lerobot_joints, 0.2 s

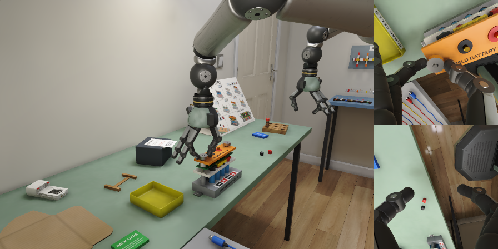R joints 112 35 -116 121 -70 8 -6, 448 -159 176, 0 -1 -100, -100 1 0, 62, tips 0 -41 138, 23 102 129, 0 39 140, -23 101 131. L joints 114 65 -129 103 -71 6 -163, 478 428 129, -1 -1 -100, -31 -95 1, 23, tips 0 20 145, 23 -86 142, 0 -20 147, -23 -87 141. Torso joints 744. Base. Camera -48 949 428, 73 -63 -27, -66 -75 -1
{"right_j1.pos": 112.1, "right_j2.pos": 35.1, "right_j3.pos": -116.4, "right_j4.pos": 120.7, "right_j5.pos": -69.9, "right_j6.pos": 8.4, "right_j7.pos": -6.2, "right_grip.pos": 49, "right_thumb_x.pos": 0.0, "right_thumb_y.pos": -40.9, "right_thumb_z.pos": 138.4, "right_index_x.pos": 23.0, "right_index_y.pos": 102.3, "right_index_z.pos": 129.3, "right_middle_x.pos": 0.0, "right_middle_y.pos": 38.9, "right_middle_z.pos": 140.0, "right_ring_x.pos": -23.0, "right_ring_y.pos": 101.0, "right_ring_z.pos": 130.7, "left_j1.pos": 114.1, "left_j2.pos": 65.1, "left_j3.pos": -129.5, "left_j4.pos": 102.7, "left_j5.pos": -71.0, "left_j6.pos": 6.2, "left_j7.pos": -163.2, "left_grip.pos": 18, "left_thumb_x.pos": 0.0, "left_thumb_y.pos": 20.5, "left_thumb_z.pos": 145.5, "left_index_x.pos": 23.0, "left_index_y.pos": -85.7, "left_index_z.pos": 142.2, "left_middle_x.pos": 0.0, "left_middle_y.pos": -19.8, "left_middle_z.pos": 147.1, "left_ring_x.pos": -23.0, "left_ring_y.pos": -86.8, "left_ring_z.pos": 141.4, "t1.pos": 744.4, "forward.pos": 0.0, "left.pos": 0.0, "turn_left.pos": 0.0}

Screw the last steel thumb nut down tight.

{"right_j1.pos": 112.1, "right_j2.pos": 35.1, "right_j3.pos": -116.4, "right_j4.pos": 120.7, "right_j5.pos": -69.9, "right_j6.pos": 8.4, "right_j7.pos": -6.2, "right_grip.pos": 49, "right_thumb_x.pos": 0.0, "right_thumb_y.pos": -41.2, "right_thumb_z.pos": 138.4, "right_index_x.pos": 23.0, "right_index_y.pos": 102.2, "right_index_z.pos": 129.3, "right_middle_x.pos": 0.0, "right_middle_y.pos": 39.5, "right_middle_z.pos": 140.4, "right_ring_x.pos": -23.0, "right_ring_y.pos": 103.3, "right_ring_z.pos": 128.4, "left_j1.pos": 114.2, "left_j2.pos": 65.1, "left_j3.pos": -129.5, "left_j4.pos": 102.6, "left_j5.pos": -71.0, "left_j6.pos": 6.4, "left_j7.pos": -164.5, "left_grip.pos": 18, "left_thumb_x.pos": 0.0, "left_thumb_y.pos": 20.5, "left_thumb_z.pos": 144.9, "left_index_x.pos": 23.0, "left_index_y.pos": -87.6, "left_index_z.pos": 141.1, "left_middle_x.pos": 0.0, "left_middle_y.pos": -19.8, "left_middle_z.pos": 146.7, "left_ring_x.pos": -23.0, "left_ring_y.pos": -88.0, "left_ring_z.pos": 141.0, "t1.pos": 744.5, "forward.pos": 0.1, "left.pos": 0.1, "turn_left.pos": 0.0}
